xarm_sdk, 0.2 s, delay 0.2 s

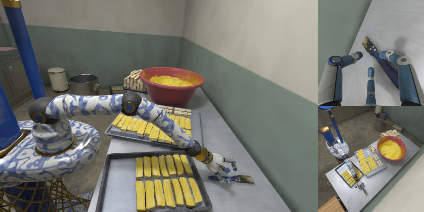R 870 -48 871, 82 -2 -57, -57 0 -82, 46, tips 0 -31 146, 27 15 147, -27 15 147. Base. Camera 467 -553 1489, 6 88 -47, 100 -3 7
arm.set_servo_cartesian([869.6, -48.4, 871.1, -124.7, -0.4, -90.9])
arm.set_gripper_position(276)
arm.move_thumb(0.0, -31.1, 146.3)
arm.move_index(27.0, 15.4, 146.6)
arm.move_middle(-26.9, 15.4, 146.6)
base.move(0.0, 0.0, 0.0)

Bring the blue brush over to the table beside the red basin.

arm.set_servo_cartesian([866.8, -49.9, 865.0, -124.7, -0.4, -91.4])
arm.set_gripper_position(277)
arm.move_thumb(0.0, -31.0, 146.2)
arm.move_index(27.2, 15.5, 146.6)
arm.move_middle(-27.2, 15.5, 146.6)
